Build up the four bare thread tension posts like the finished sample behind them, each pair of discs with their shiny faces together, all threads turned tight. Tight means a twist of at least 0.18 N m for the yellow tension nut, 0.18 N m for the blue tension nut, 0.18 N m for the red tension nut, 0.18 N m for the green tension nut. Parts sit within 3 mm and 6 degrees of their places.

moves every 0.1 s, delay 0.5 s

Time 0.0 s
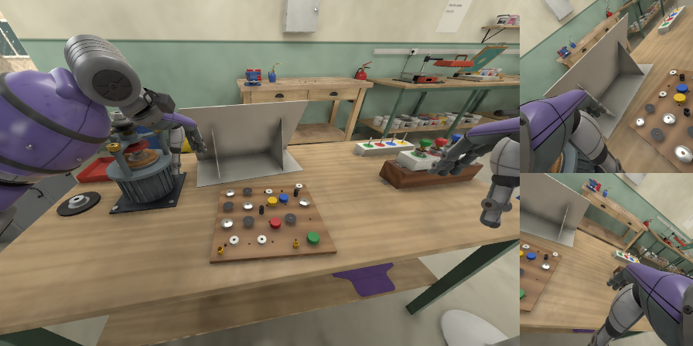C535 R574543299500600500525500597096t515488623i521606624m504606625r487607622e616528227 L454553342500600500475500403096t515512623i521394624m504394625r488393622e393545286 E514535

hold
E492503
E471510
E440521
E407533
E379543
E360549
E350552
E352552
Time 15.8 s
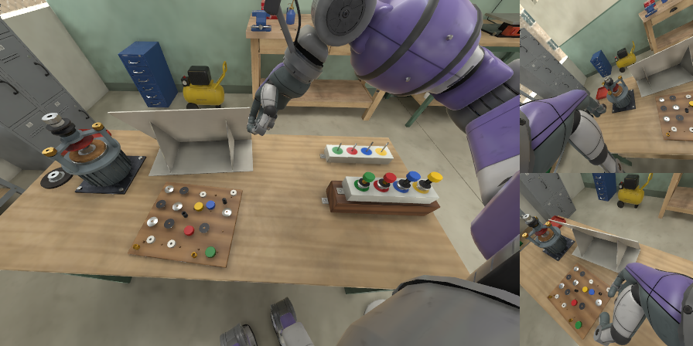C553 R491558314454564438478560577018t517524606i517570607m506543574r490540566e589536307 L382533252500600500540500408096t515512623i521394624m504394625r488393622e397504158 E476553

R481481496425535494500
R481482514426535495500
R482487530429534496500
R485496541435533497500
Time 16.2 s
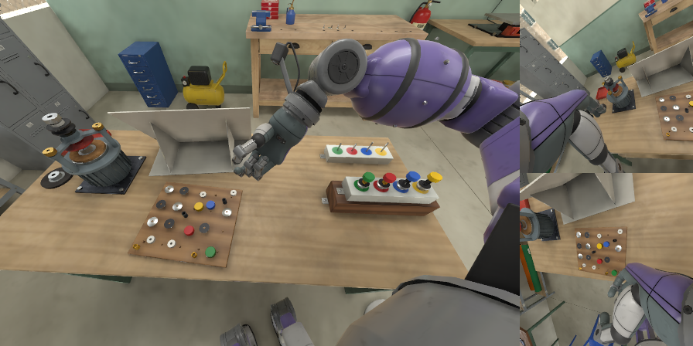C553 R484557293424504435492599515018t517524606i517570607m506543574r490540566e595539301 L382533252500600500540500408096t515512623i521394624m504394625r488393622e397504158 E476553

R489506547439532496500
R494516547444531496500
R499525543447530495500
R503535536448528493500e493515500
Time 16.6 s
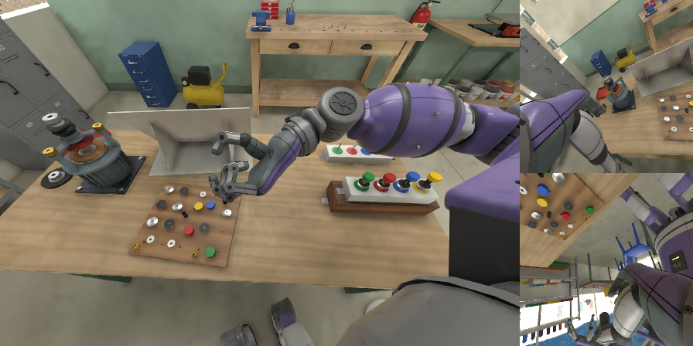C553 R475549293404471501481562424018t517524606i517570607m506543574r490540566e599543296 L382533252500600500540500408096t515512623i521394624m504394625r488393622e397504158 E476553

R507542525451526491500e493515500
R511546513455523489500e494515499
R514547503456521488500e495515498
R515546493459518488500e495513497
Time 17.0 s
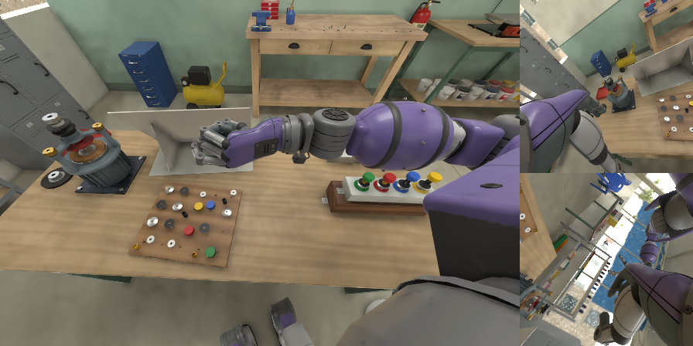C553 R472552314419505558442487420018t517524606i517570607m506543574r490540566e598548296 L382533252500600500540500408096t515512623i521394624m504394625r488393622e397504158 E476553

R516541486464516487500e495511498
R516537481466514487500e495511498
R516531478470511488500e496510498
R515525477474509488500e497508498
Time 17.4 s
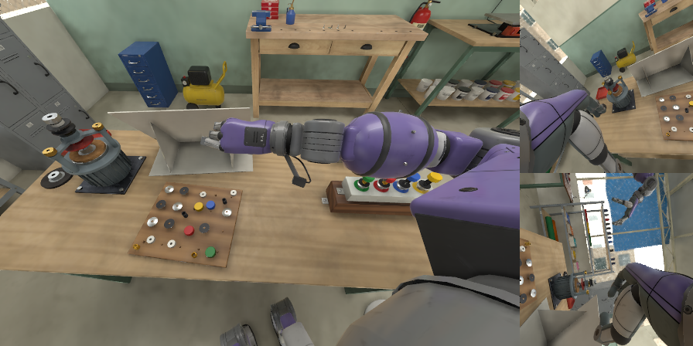C553 R476571325447560560416454472018t517524606i517570607m506543574r490540566e595554295 L382533252500600500540500408096t515512623i521394624m504394625r488393622e397504158 E476553

R514520477478507489500e496507498
R511515480483505491500e497506498
R509512484486504493500e498505499
R507507488490503494500e498503500
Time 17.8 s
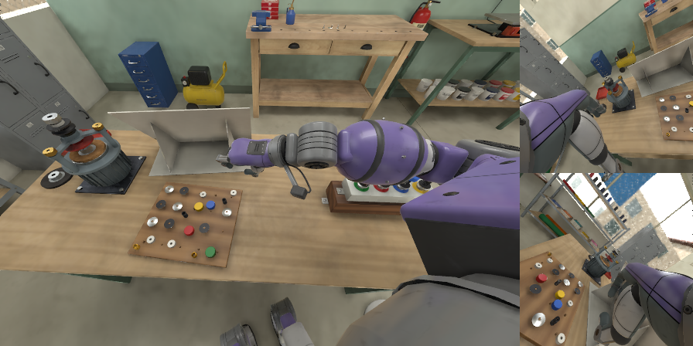C553 R483591318472593526407467518018t517524606i517570607m506543574r490540566e593559294 L382533252500600500540500408096t515512623i521394624m504394625r488393622e397504158 E476553

R505504492494502496500e499502500
Re499501500
hold
R500500500
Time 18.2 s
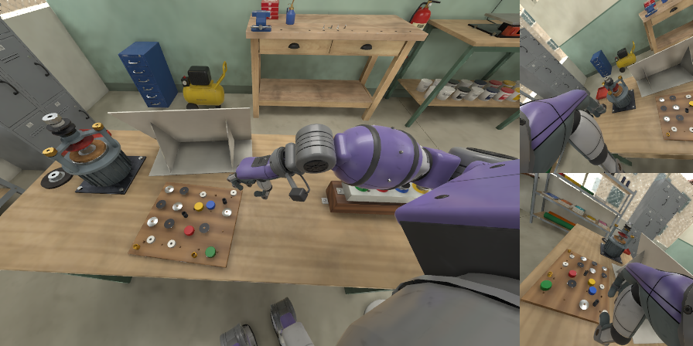C553 R490600307488599495407491535018t517524606i517570607m506543574r490540566e592562293 L382533252500600500540500408096t515512623i521394624m504394625r488393622e397504158 E476553

hold
hold
R498502502
R496505506
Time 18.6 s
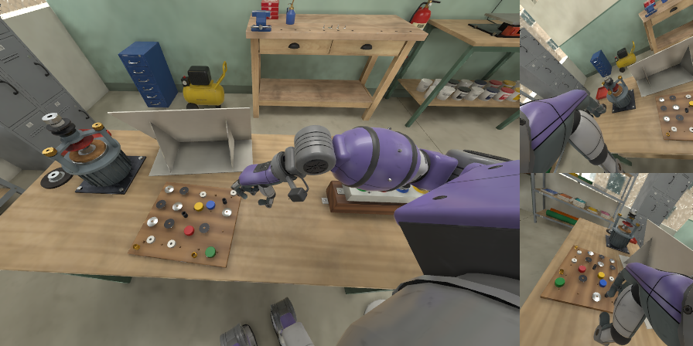C553 R492602303493599485408500539018t517524606i517570607m506543574r490540566e592563293 L382533252500600500540500408096t515512623i521394624m504394625r488393622e397504158 E476553

R491511512
R485518519499500500500
R480524525
R478527529
R477529531
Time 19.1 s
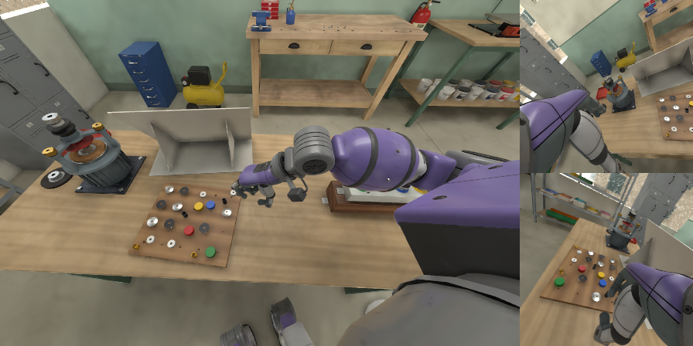C553 R492603304493599485408500539018t517524606i517570607m506543574r490540566e592563293 L382533252500600500540500408096t515512623i521394624m504394625r488393622e397504158 E476553

R476529531
R478530528
R481529524
R487524517
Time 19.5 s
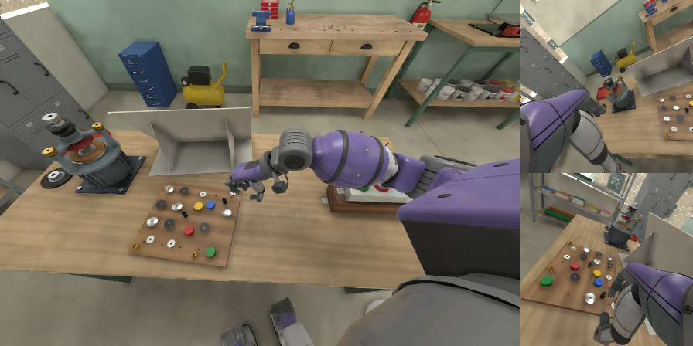C553 R485611313494599484408500539018t517524606i517570607m506543574r490540566e585569295 L382533252500600500540500408096t515512623i521394624m504394625r488393622e397504158 E476553

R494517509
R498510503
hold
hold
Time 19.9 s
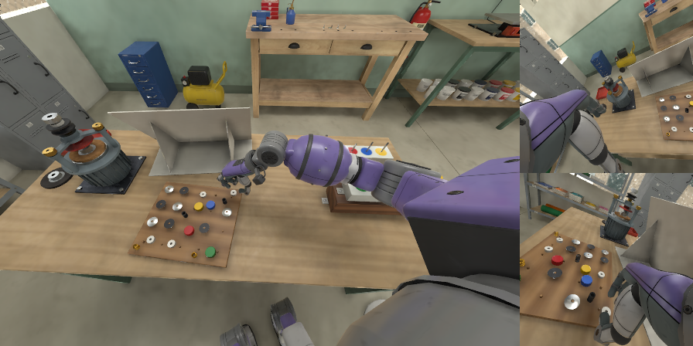C553 R475624325494598484408501539018t517524606i517570607m506543574r490540566e572576298 L382533252500600500540500408096t515512623i521394624m504394625r488393622e397504158 E476553

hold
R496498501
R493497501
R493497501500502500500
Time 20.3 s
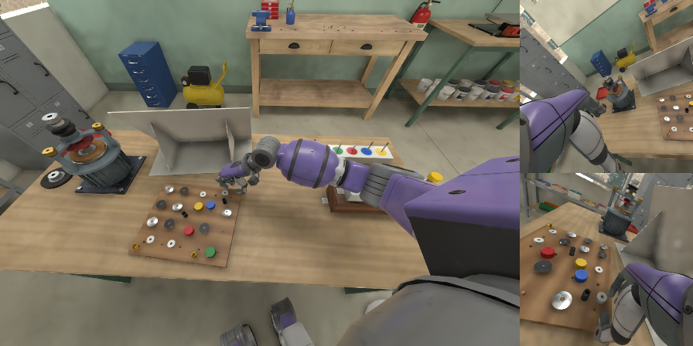C553 R473630329494599484408500539018t517524606i517570607m506543574r490540566e567578298 L382533252500600500540500408096t515512623i521394624m504394625r488393622e397504158 E476553

R496499500500506500500
R497500499500511500500
R498500500500515500500
R498500500500517500500
R497500500500519500500
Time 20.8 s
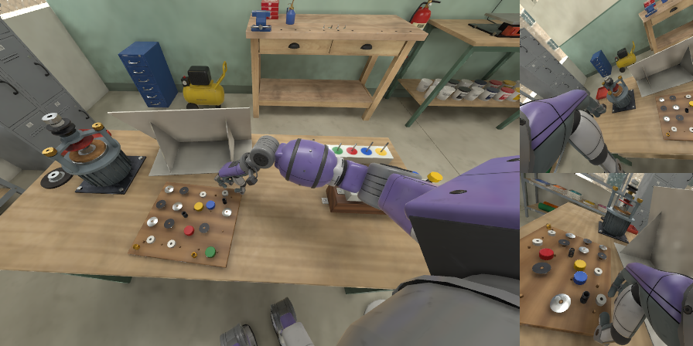C553 R471630329493599484408500539018t517524606i517570607m506543574r490540566e565578299 L382533252500600500540500408096t515512623i521394624m504394625r488393622e397504158 E476553

R497500499500519500500
R497500499500519500500
R498501500500517499500
R498501500500515499500
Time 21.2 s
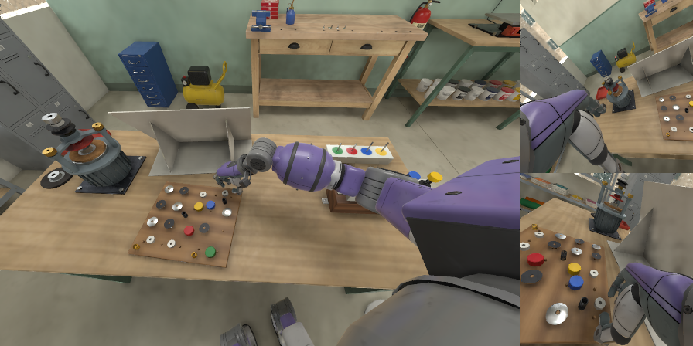C553 R470629329491599485414500552018t517524606i517570607m506543574r490540566e565581297 L382533252500600500540500408096t515512623i521394624m504394625r488393622e397504158 E476553

R498500500501511500500
R497501499501507500500
R495502500
R492503500
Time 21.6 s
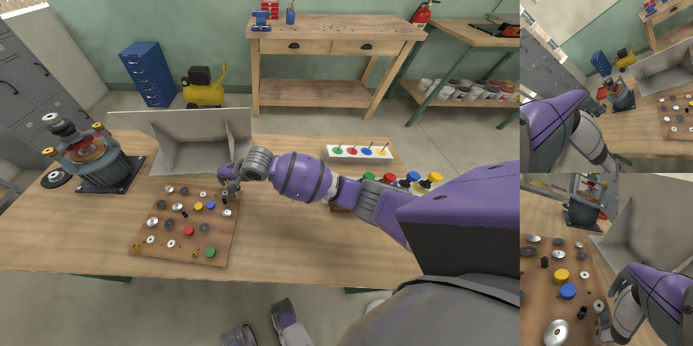C553 R468629329487598488432500574018t517524606i517570607m506543574r490540566e562586292 L382533252500600500540500408096t515512623i521394624m504394625r488393622e397504158 E476553

R494503500
hold
hold
hold
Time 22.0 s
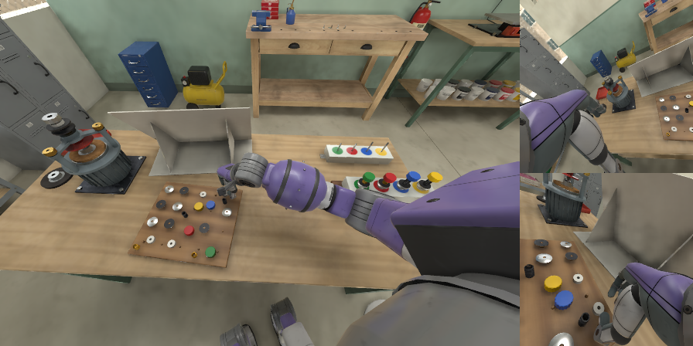C553 R468630329486599491446500584018t517524606i517570607m506543574r490540566e559589288 L382533252500600500540500408096t515512623i521394624m504394625r488393622e397504158 E476553

hold
R500502501
R500504501
R500506500
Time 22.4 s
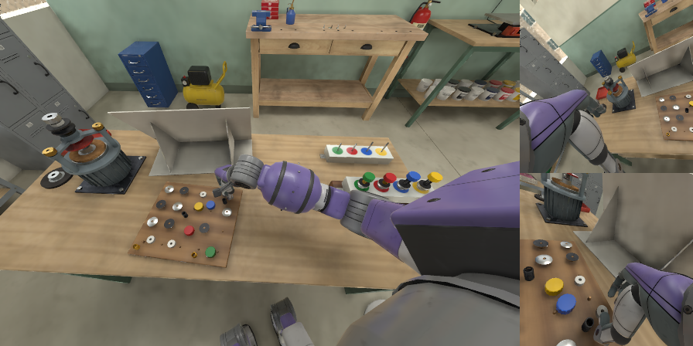C553 R465631329486599491447500585018t517524606i517570607m506543574r490540566e557590288 L382533252500600500540500408096t515512623i521394624m504394625r488393622e397504158 E476553

R500506500
R500505500
R500505500e501498501
R500505499
R500505500
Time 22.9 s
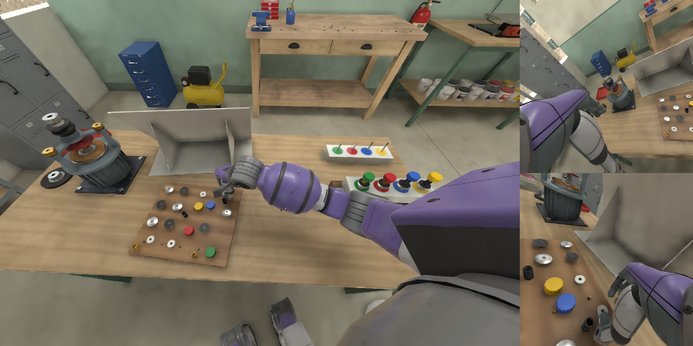C553 R465632329486599491446500584018t517524606i517570607m506543574r490540566e557590288 L382533252500600500540500408096t515512623i521394624m504394625r488393622e397504158 E476553

R500505500
R500505500
R500505500
R500504500
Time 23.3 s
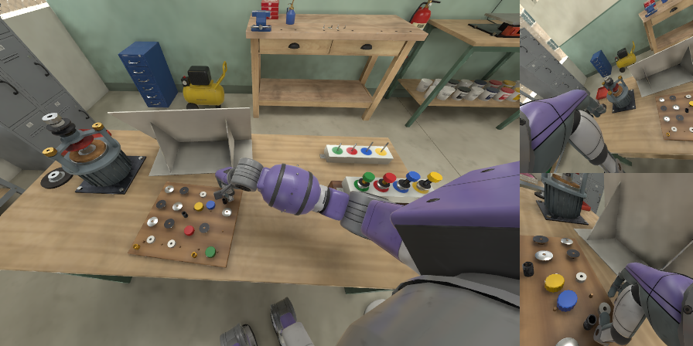C553 R465634329486599491446500584018t517524606i517570607m506543574r490540566e557591288 L382533252500600500540500408096t515512623i521394624m504394625r488393622e397504158 E476553

R500503500
hold
R500502500
R500503500
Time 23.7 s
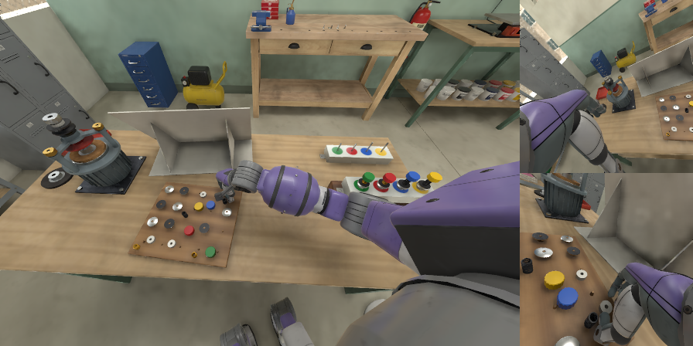C553 R465636329486599491446500584018t517524606i517570607m506543574r490540566e557591287 L382533252500600500540500408096t515512623i521394624m504394625r488393622e397504158 E476553

hold
R500502500
R500502500
R500500500
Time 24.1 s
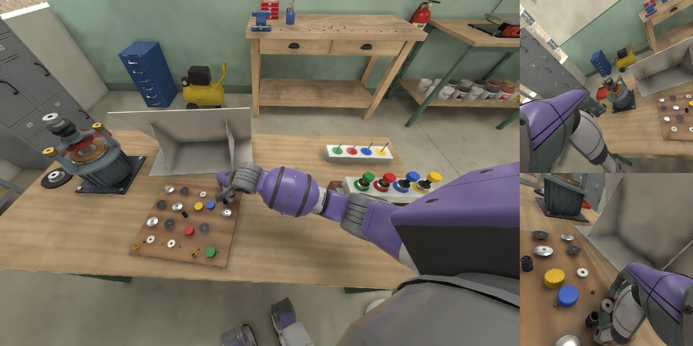C553 R465638329486599491446500584018t517524606i517570607m506543574r490540566e556591287 L382533252500600500540500408096t515512623i521394624m504394625r488393622e397504158 E476553

hold
Rt500499501
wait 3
R501500500t500501500i500499500
R501499499t500505500i500495500
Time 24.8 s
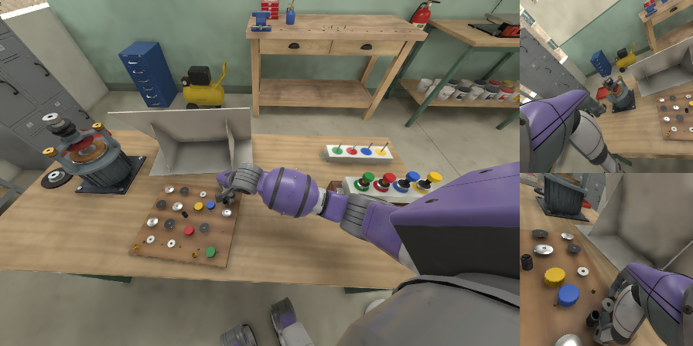C553 R465638329486599491446500584018t517524606i517570607m506543574r490540566e556591287 L382533252500600500540500408096t515512623i521394624m504394625r488393622e397504158 E476553

hold
Ri500495500
Ri500495500
Rt500501500i500495500
Rt500502500i500495500
Rt500499500i500499500
Rt500501499i500498499m500500499r500500499
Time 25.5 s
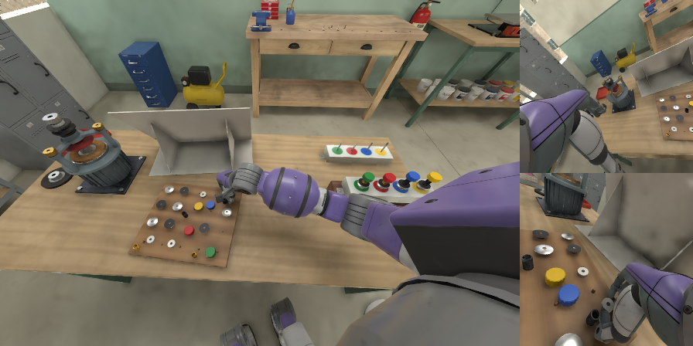C553 R465638329486599491446500584013t517528606i517567608m506543574r490540566e557591287 L382533252500600500540500408096t515512623i521394624m504394625r488393622e397504158 E476553

Rt501503498i501497498m500500497r500500497
Rt501505498i501496498
Ri501496498m500500497r500500497
Rt500503499m500500497r500500497
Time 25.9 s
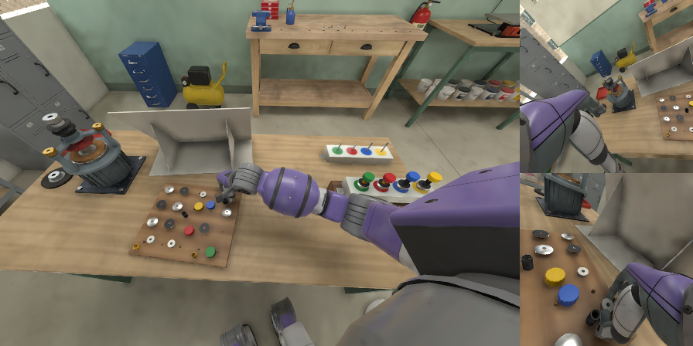C553 R465638329486599491446500584009t517529607i518562608m506543574r490540566e557591287 L382533252500600500540500408096t515512623i521394624m504394625r488393622e397504158 E476553

Rm500500497
Rm500500497r500500497
hold
Ri501495498m500500497r500501498
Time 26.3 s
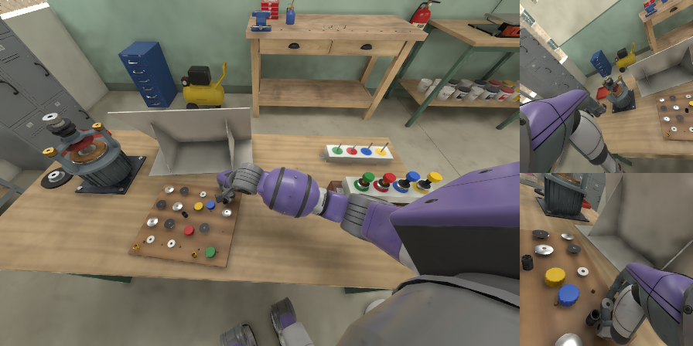C553 R465638329486599491446500584008t518530606i518562608m506543572r490540564e557591287 L382533252500600500540500408096t515512623i521394624m504394625r488393622e397504158 E476553

hold
hold
R499497501m500501499r500501499
R499495501
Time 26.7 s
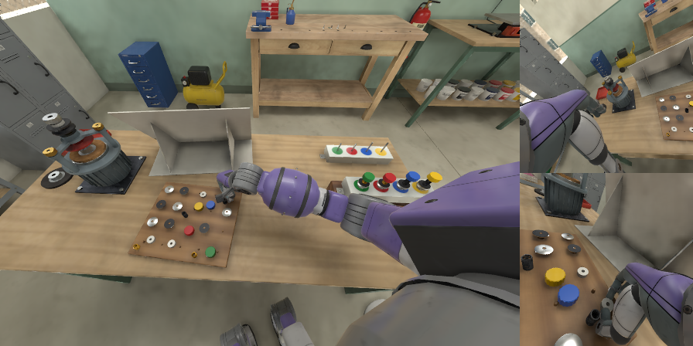C553 R465638329486599491446500584007t518531606i518562608m506544568r490540560e557591287 L382533252500600500540500408096t515512623i521394624m504394625r488393622e397504158 E476553

R500492500
R501491500
R500488500
R500488500
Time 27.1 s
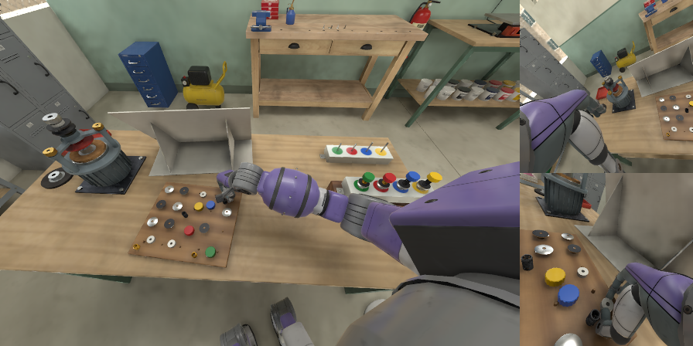C553 R465638329486599491446500584007t518531606i518562608m506544565r490541559e557591287 L382533252500600500540500408096t515512623i521394624m504394625r488393622e397504158 E476553

R500489500
R500491500
R500495500
hold
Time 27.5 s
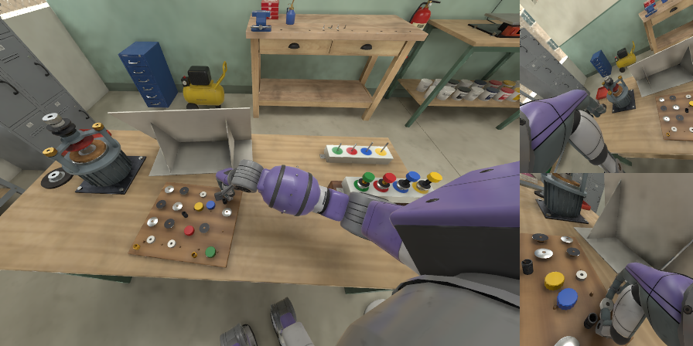C553 R465635329486599491446500584008t518531606i518562608m506544564r490542558e557591288 L382533252500600500540500408096t515512623i521394624m504394625r488393622e397504158 E476553

hold
R503495502
R508490504
R520488510499501500500
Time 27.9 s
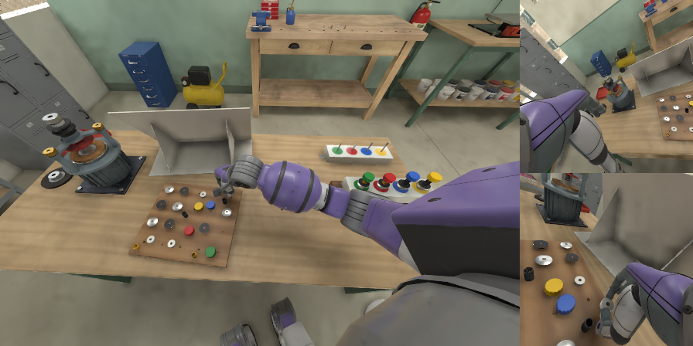C553 R465630329486599491447500584008t518531606i518562608m506544564r490542558e557590289 L382533252500600500540500408096t515512623i521394624m504394625r488393622e397504158 E476553

R533489515499502500500
R543491519500505500500
R548492521500509500500e537485498
R550493522500512500500e536484497
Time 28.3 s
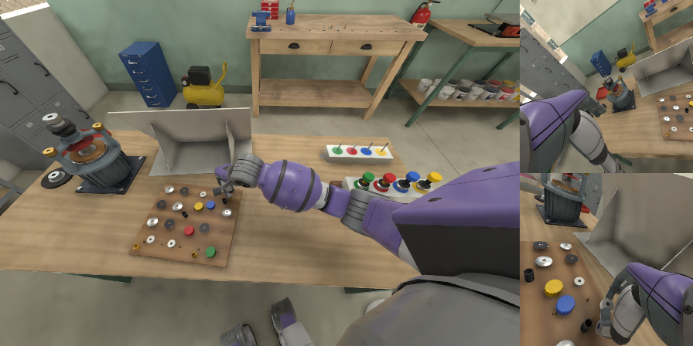C553 R466629330486599491446500584008t518531606i518562608m506544564r490542558e557589289 L382533252500600500540500408096t515512623i521394624m504394625r488393622e397504158 E476553

R550493522500514500500e533484495
R550494522500515500500
R549494522500514500500
R549494522500514499500
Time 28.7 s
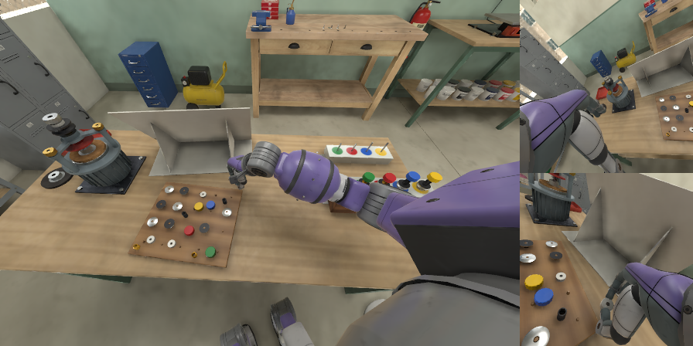C553 R478624335486599491450500586008t518531606i518562608m506544564r490542558e568585290 L382533252500600500540500408096t515512623i521394624m504394625r488393622e397504158 E476553

R550493522500514499500
R550493522500514500500
R550493522500515500500
R548494521500515499500e518480496
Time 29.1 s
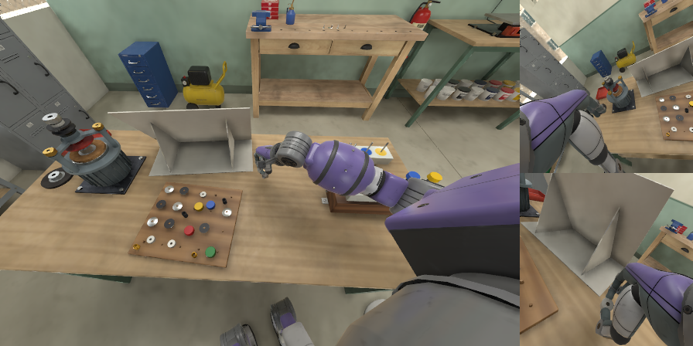C553 R500621345484599494468500595008t518531606i518562608m506544564r490542558e582578287 L382533252500600500540500408096t515512623i521394624m504394625r488393622e397504158 E476553

R550494522500515499500
R551495522500514500500
R550496521500514500500
R550495520500514499500
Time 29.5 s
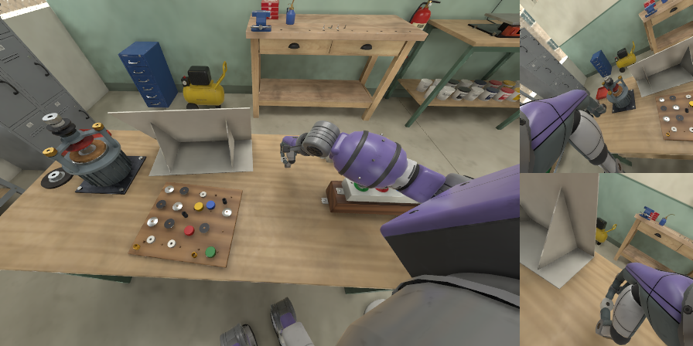C553 R522618354483599498488500599008t518531606i518562608m506544564r490542558e593571284 L382533252500600500540500408096t515512623i521394624m504394625r488393622e397504158 E476553

R551495520500513499500
R550497520500510500500
R548499518500506500500
R542501515
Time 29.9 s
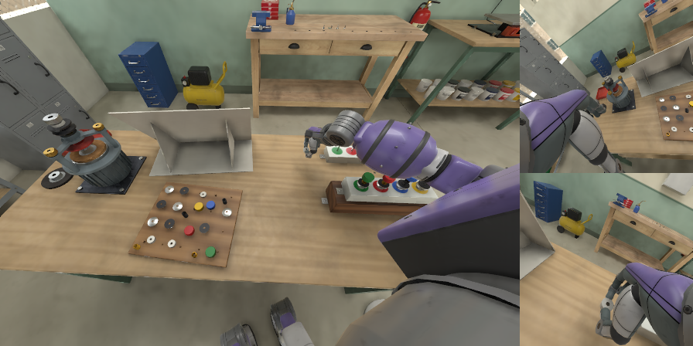C553 R543616363483599501510501599008t518531606i518562608m506544564r490542558e600563283 L382533252500600500540500408096t515512623i521394624m504394625r488393622e397504158 E476553

R530505510501501499500
R518509506
R508511503
R502508501
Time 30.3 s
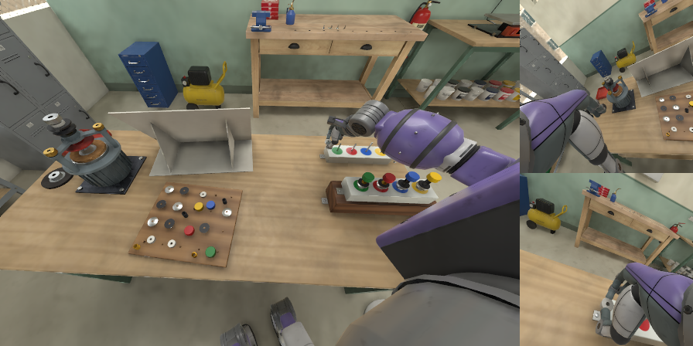C553 R565614372484599504528501596008t518531606i518562608m506544564r490542558e604557282 L382533252500600500540500408096t515512623i521394624m504394625r488393622e397504158 E476553

hold
hold
hold
R500501499
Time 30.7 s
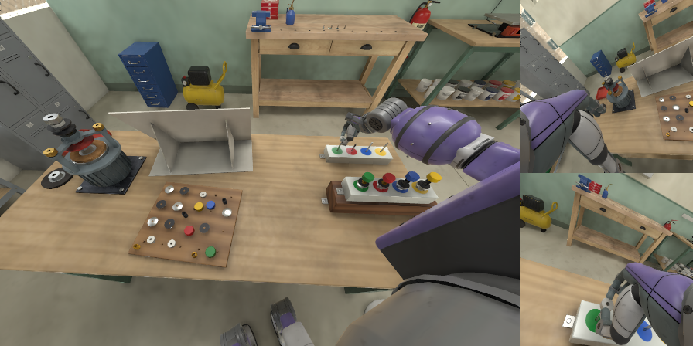C553 R579616377484599505531500595008t518531606i518562608m506544564r490542558e605555281 L382533252500600500540500408096t515512623i521394624m504394625r488393622e397504158 E476553

R499502498e502497500
R499503498
R499505499
R499504500
R500504500
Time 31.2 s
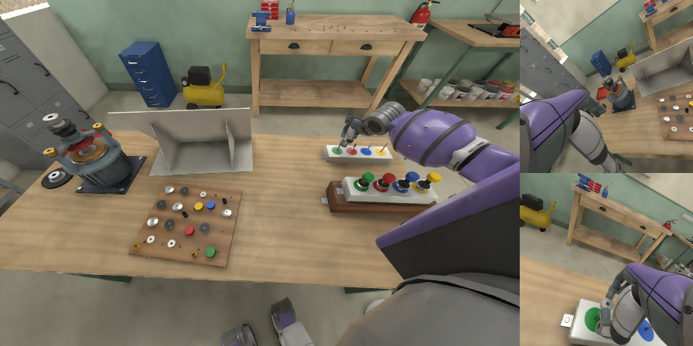C553 R580618377485599505531500595008t518531606i518562608m506544564r490542558e605556281 L382533252500600500540500408096t515512623i521394624m504394625r488393622e397504158 E476553

R500503500
R500503500
R500503500
R500503500
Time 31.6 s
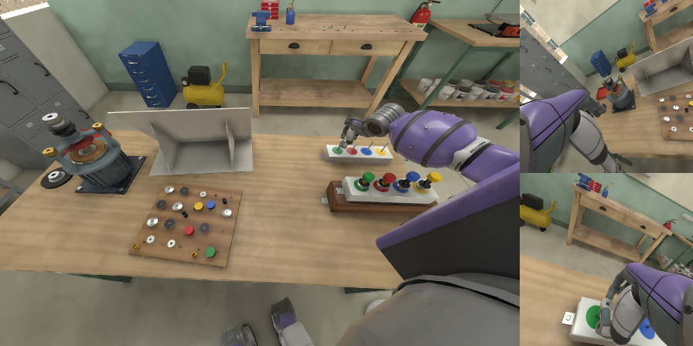C553 R579619376485599505531500595008t518531606i518562608m506544564r490542558e605555281 L382533252500600500540500408096t515512623i521394624m504394625r488393622e397504158 E476553

R500503500
R500503500
R500504500
R500504500
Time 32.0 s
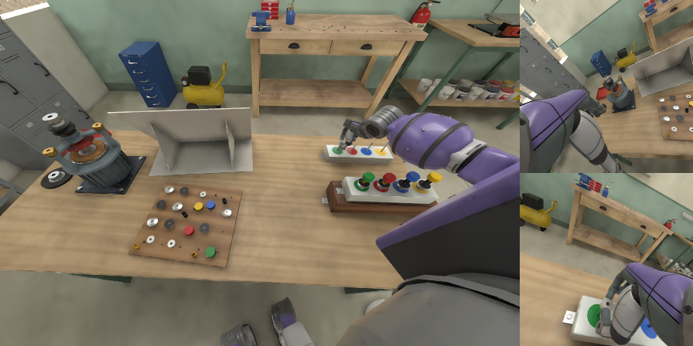C553 R579621376485599505531500595008t518531606i518562608m506544564r490542558e605556281 L382533252500600500540500408096t515512623i521394624m504394625r488393622e397504158 E476553

R500503500
R500503500
R500504500
R500504500
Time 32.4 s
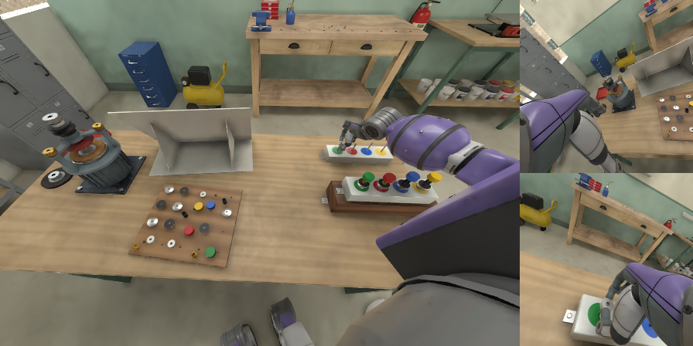C553 R579622376485599505531500595008t518531606i518562608m506544564r490542558e604557281 L382533252500600500540500408096t515512623i521394624m504394625r488393622e397504158 E476553

R500504500
R500505500
R500505500
R500505500
